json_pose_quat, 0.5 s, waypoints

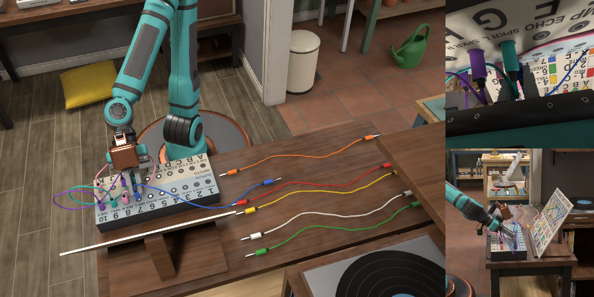R 546 -41 879, 78 26 -58, -31 95 0, 13. Camera 1148 280 1726, -67 -7 -74, -5 100 -6
{"arm": {"position": [0.546, -0.041, 0.879], "rotation": [0.455, -0.141, 0.876, 0.073], "gripper": 0.013}}

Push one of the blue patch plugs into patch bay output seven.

{"arm": {"position": [0.546, -0.042, 0.862], "rotation": [0.448, -0.141, 0.880, 0.072], "gripper": 0.000}}
